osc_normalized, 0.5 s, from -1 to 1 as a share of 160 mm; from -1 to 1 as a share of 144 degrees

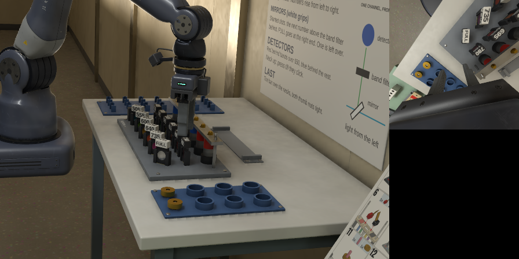R 385 -307 124, 0 0 -100, 49 87 0, 44. Base. Camera 37 -1519 505, 28 91 -29, 96 -27 6

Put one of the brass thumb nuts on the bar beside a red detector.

[-0.254, -0.689, -0.026, 0.001, 0.000, 0.218, 0.21, 0.000, 0.000, 0.000]
